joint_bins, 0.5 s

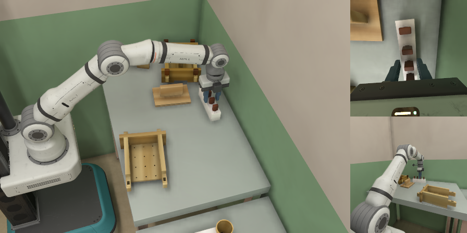R joints 5 44 59 0 76 87, 732 -59 67, 0 0 -100, 100 -4 0, 39. Torso joints 292. Base. Camera 250 -961 1152, 22 60 -77, 95 -31 3

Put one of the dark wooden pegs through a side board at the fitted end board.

128 128 129 128 127 128 0 128 128 128 128
